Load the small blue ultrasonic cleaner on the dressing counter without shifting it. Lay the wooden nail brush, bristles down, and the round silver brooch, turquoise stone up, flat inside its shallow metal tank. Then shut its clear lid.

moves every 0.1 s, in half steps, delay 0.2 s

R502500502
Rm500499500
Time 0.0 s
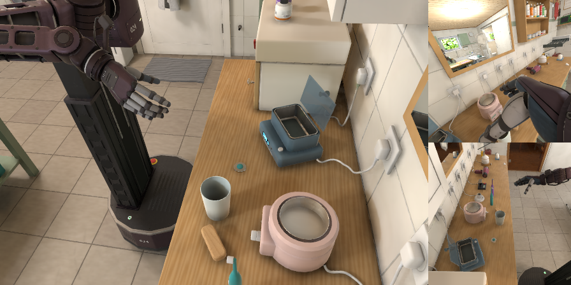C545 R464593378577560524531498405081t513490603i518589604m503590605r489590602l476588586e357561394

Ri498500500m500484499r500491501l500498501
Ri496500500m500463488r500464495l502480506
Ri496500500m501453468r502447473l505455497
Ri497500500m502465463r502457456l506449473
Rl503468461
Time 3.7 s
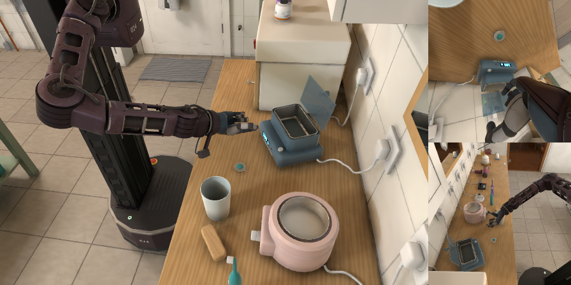C545 R518638395600498492507569572038t513505595i513574596m505536562r491534555l482533550e415590371

R508516523551526507500
R506514524551524507500
R504512522551524505500
R500510520551524505500
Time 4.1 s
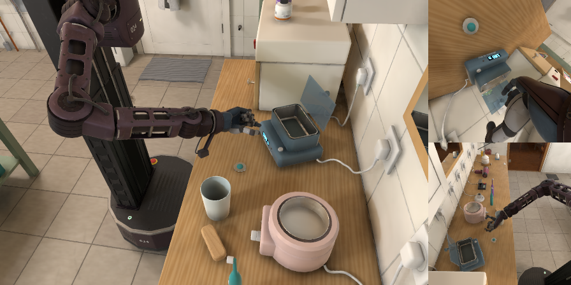C545 R521642399596511475519540590038t513505595i513574596m505536562r491534555l482533550e416599374

R496510516549526504500
R493508513549526504500
R491508511548526502500
R489506509550528501500
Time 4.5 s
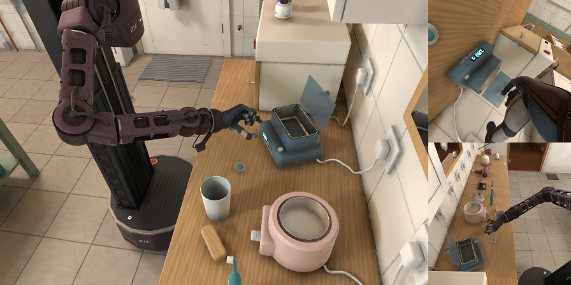C545 R520645402590526465535506593038t513505595i513574596m505536562r491534555l482533550e413610378

R485508507548530502500
R482506506548530500500
R480506506548530500500
R478508506548530500500
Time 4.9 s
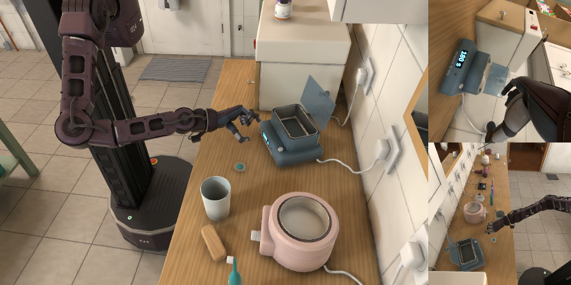C545 R517648403581542459553475581038t513505595i513574596m505536562r491534555l482533550e407622385

R476508506546532498500
R474508506546532498500e468562583
R472508507546532500500
R473508511546532500500
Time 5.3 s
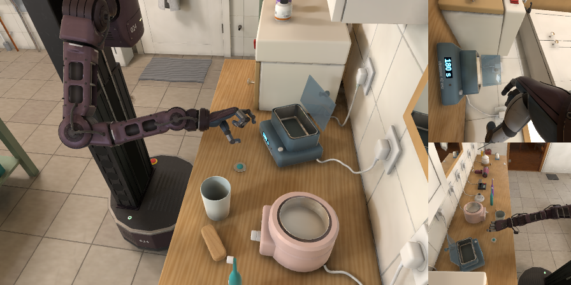C545 R513649404573554459567453558038t513505595i513574596m505536562r491534555l482533550e400635398

R473508513546532498500
R471510515546534498500
R469508517546532500500
R472508519544530500500e494524587
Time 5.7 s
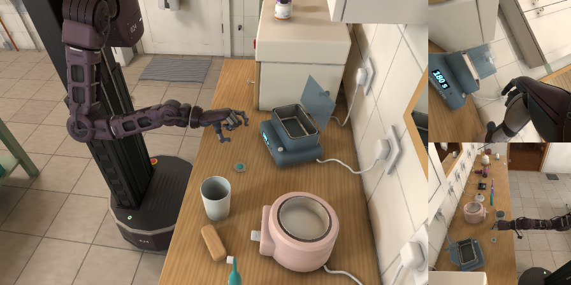C545 R506652406564569465576438517038t513505595i513574596m505536562r491534555l482533550e395645416

R473508517542528500500e494514567
R481506512528520499500e494506541
R493502507512510499500e497502514
Re500500502
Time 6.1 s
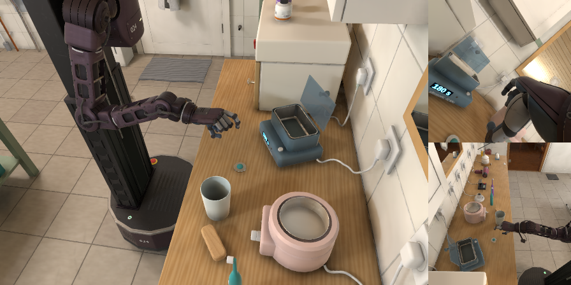C545 R499654409557578475576438481038t513505595i513574596m505536562r491534555l482533550e393650434

hold
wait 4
R502498504
hold
hold
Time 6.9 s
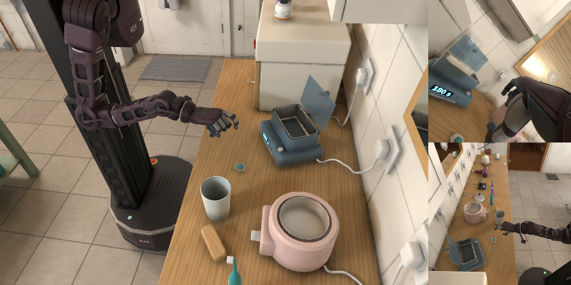C545 R499654410557579476576438478038t513505595i513574596m505536562r491534555l482533550e392651436

hold
R506514499505500510500t500503497i500495496e510500479
R514528497510500521500t500504500i500495500e523500468
R520538494513500529500t500515499i501486498m500500498r500500498l500500499e537500462
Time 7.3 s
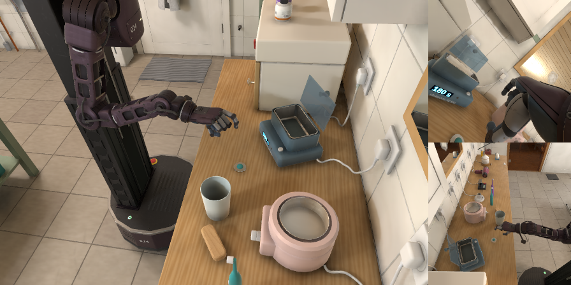C545 R499654410557579476576438478038t513505595i513574596m505536562r491534555l482533550e393651436

R524544494513500533500t500502497i500499498m500500501r501500500l500499500e544496454
R524548494513500533500t500508499i501492497m500500499r500500499l500500499
R524548494515500535500t500495497i499506498m500500501r500500501l500500501
R524548494515500535500
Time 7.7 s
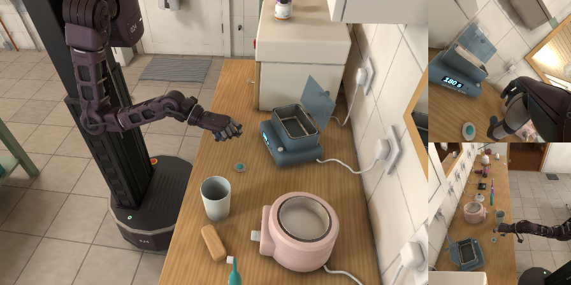C545 R502662409541589482585455474023t513515593i514563593m505536561r492534554l482533549e400651429

R523548492515500535500m500500501
R521550492515500535500
R522554494513500531500
R516554497508500523500
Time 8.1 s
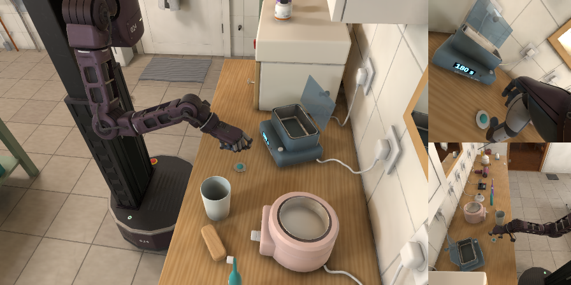C545 R506673407518598493593481470030t513510591i513569591m505536562r492534555l482533550e411649422

R510550499505500514500
R502530502
R500510502
hold
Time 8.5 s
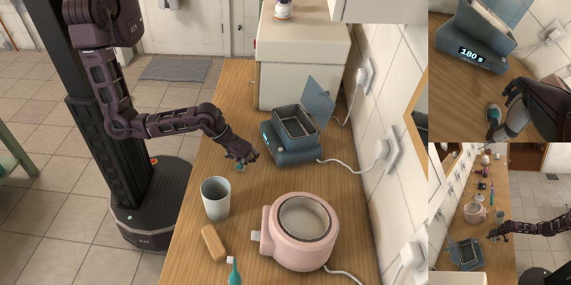C545 R509684406500600500595500469031t513510591i513569591m505536562r492534555l482533550e420648421

hold
R500500500
R498504498
R498508496
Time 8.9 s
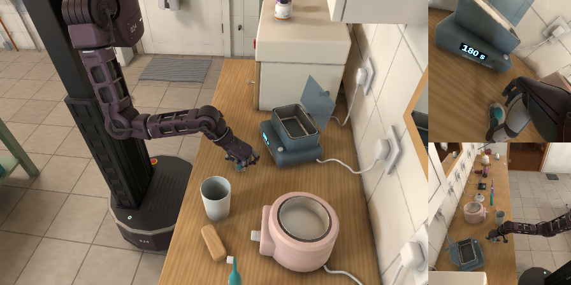C545 R509685406500600500595500469031t513510591i513569591m505536562r492534555l482533550e420648421

R498508496
R500510498
R500512502
R500512502
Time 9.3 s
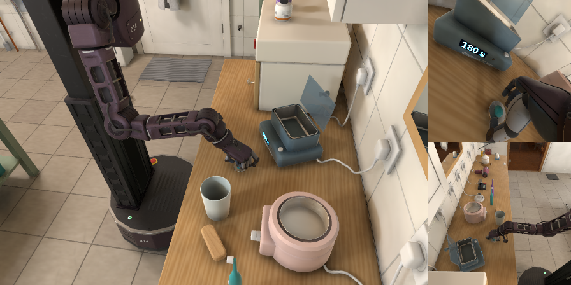C545 R508687405500600500595500469031t513510591i513569591m505536562r492534555l482533550e420648421

R500510502
R500510502
R500510502
R500500502
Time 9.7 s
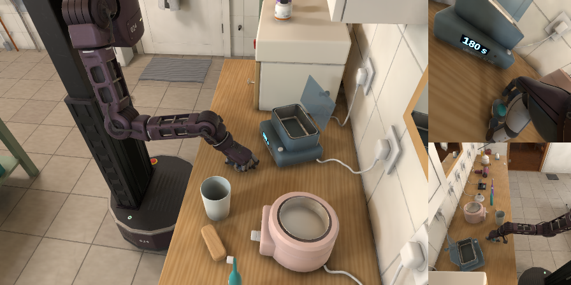C545 R509689405500600500595500469031t513510591i513569591m505536562r492534555l482533550e420648421

hold
hold
hold
hold
